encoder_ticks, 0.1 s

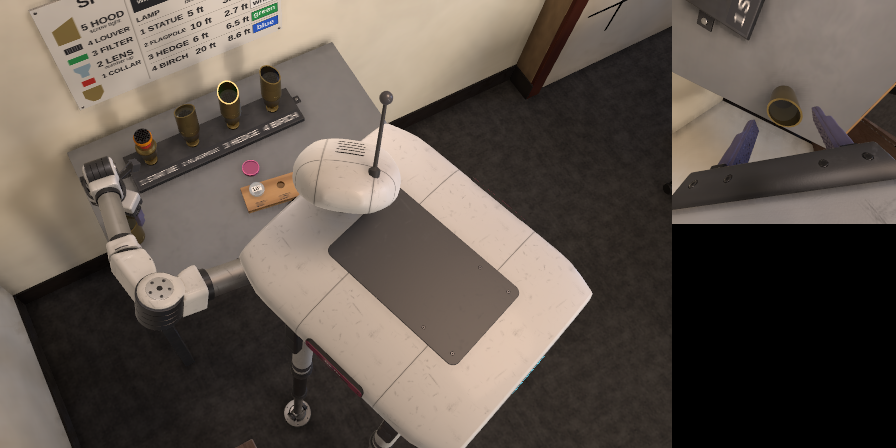R joints -80 107 97 105 75 79 -140, 673 228 121, -1 0 -100, -89 -45 1, 75. Torso joints 627. Base. Camera -163 439 1719, 25 -32 -91, -72 -69 5
1136,3262,3156,3248,2904,2947,461,75,627,0,0,2048

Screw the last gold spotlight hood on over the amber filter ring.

1137,3258,3161,3246,2908,2944,463,75,627,0,0,2048
